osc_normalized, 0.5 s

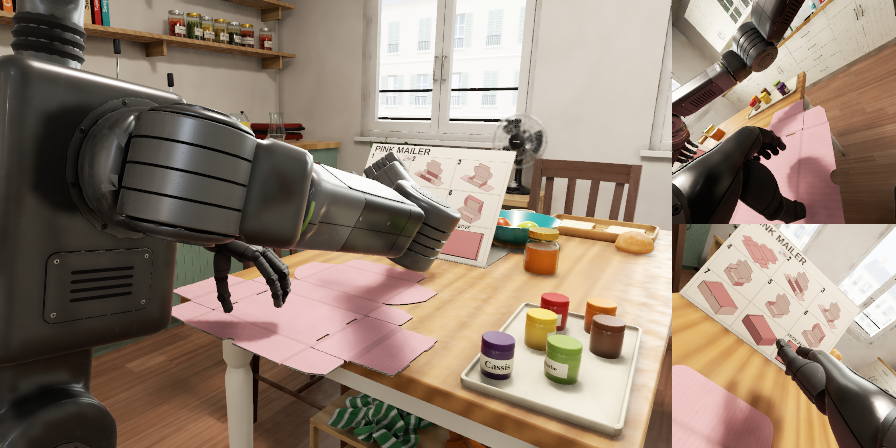R 761 -66 75, 24 0 -97, 97 -1 24, 0, tips 64 96 79, 23 81 105, 4 84 112, -13 80 107, -32 70 93. L 337 6 47, 9 -20 -98, -40 89 -22, 77, tips 14 -1 125, 21 -92 126, 4 -93 125, -12 -93 122, -27 -91 109. Base. Camera -186 -553 353, 78 58 -22, 60 -80 1

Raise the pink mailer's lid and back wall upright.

[0.016, 0.009, -0.256, 0.000, 0.000, 0.000, 1.00, 0.000, 0.000, 0.000, 0.000, 0.000, 0.000, 0.000, 0.000, 0.000, 0.000, 0.000, 0.000, 0.000, 0.000, 0.000, -0.003, -0.001, -0.135, 0.000, 0.000, 0.000, -0.60, 0.000, 0.000, 0.000, 0.000, 0.000, 0.000, 0.000, 0.000, 0.000, 0.000, 0.000, 0.000, 0.000, 0.000, 0.000, 0.000, 0.000, 0.000]
